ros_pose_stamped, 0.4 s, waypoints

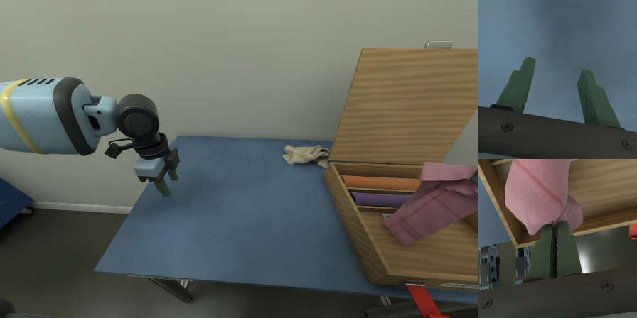R 423 -405 241, -1 0 -100, 0 -100 0, 4. L 477 226 95, 0 0 -100, 100 0 0, 46. Base. Head 5 42. Camera 207 7 449, 74 6 -67, 9 -100 0
right_pose: {position: {x: 0.4226, y: -0.4046, z: 0.2411}, orientation: {x: 1.000, y: 0.002, z: -0.003, w: 0.000}}
right_gripper: {position: 0.0037}
left_pose: {position: {x: 0.4767, y: 0.2261, z: 0.0948}, orientation: {x: 0.706, y: 0.709, z: -0.003, w: 0.000}}
left_gripper: {position: 0.0464}
base: {forward: 0.0000, left: 0.0000, turn_left: 0.000}
head: {pan: 0.086, tilt: 0.732}

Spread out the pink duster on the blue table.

right_pose: {position: {x: 0.4223, y: -0.4048, z: 0.2409}, orientation: {x: 1.000, y: 0.002, z: -0.003, w: 0.000}}
right_gripper: {position: 0.0000}
left_pose: {position: {x: 0.4767, y: 0.2261, z: 0.0947}, orientation: {x: 0.706, y: 0.708, z: -0.003, w: 0.000}}
head: {pan: 0.084, tilt: 0.732}
